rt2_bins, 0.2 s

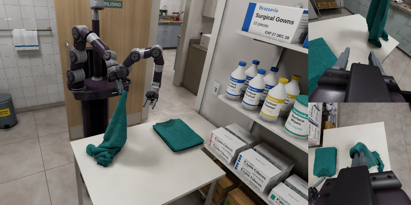R 525 -33 1253, 65 7 -76, 10 -99 -1, 3. L 369 260 1011, 64 -64 -43, -71 -70 0, 60. Base. Camera 1545 -474 1815, -73 48 -48, 50 86 10

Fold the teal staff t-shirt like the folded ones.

0 137 130 159 130 108 133 255 128 128 128 128 128 128 92 128 128 128
